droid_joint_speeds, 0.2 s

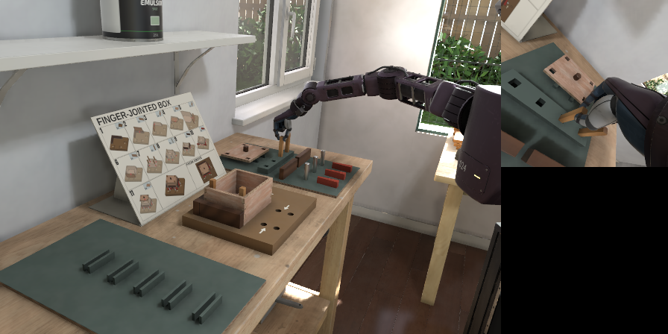R joints 104 78 -123 61 88 -39 17, 472 -620 101, -3 -6 -100, 87 -49 0, 2, tips 13 29 104, 13 50 105, 5 37 60, -8 34 53, -18 33 48. Torso joints 710. Base. Camera 614 817 549, -2 -93 -37, -100 0 5

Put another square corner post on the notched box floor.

[0.33, 0.10, 0.17, 0.13, -0.21, -0.43, -0.02, 1.00, 0.000, 0.000, 0.000, 0.006, -0.009, -0.004, 0.000, 0.001, -0.008, 0.000, 0.000, -0.007, 0.004, 0.000, -0.008, 0.000, 0.000, 0.000, 0.00]
